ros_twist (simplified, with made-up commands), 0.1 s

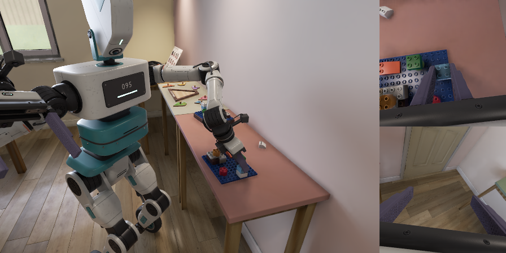R 357 -409 318, 82 -6 -56, 14 -94 31, 128. L 587 130 51, 31 40 -87, 79 -61 0, 30. Base. Camera 775 -547 554, -48 76 -44, 85 53 0

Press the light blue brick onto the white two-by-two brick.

right_twist: {linear: {x: 0.000, y: 0.000, z: 0.000}, angular: {x: 0.00, y: 0.00, z: 0.00}}
right_gripper: {position: 0.128}
left_twist: {linear: {x: -0.002, y: 0.000, z: -0.042}, angular: {x: 0.00, y: 0.00, z: 0.00}}
left_gripper: {position: 0.017}
cmd_vel: {linear: {x: 0.000, y: 0.000}, angular: {z: 0.00}}
